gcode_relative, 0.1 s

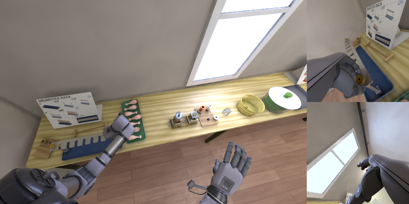R 447 -165 519, 89 -5 -45, 45 1 89, 96, tips 15 -12 123, 26 105 124, 5 106 125, -16 106 122, -40 102 103. L 275 433 199, 0 0 -100, 70 -71 0, 32, tips 15 -23 124, 23 -70 125, 5 -70 126, -11 -40 66, -27 -38 60. Base. Camera 218 38 1043, 45 30 -84, 55 -83 0

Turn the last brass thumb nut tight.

T2 G91 G1 X0.0 Y0.0 Z-1.0 A0.0 B0.0 C0.0 S31.2
